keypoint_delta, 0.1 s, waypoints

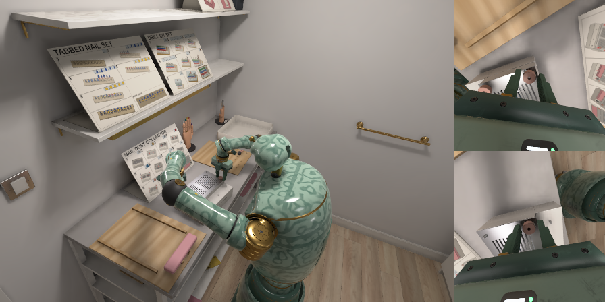R 26 861 1047, 0 100 0, 82 0 -57, 34. L -192 862 899, -1 100 -1, -41 1 91, 34. Base. Camera 971, 4 55 84, 100 -7 0

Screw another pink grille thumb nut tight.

R499501500511500491490500509 L501500500504500487496500514 B500499500
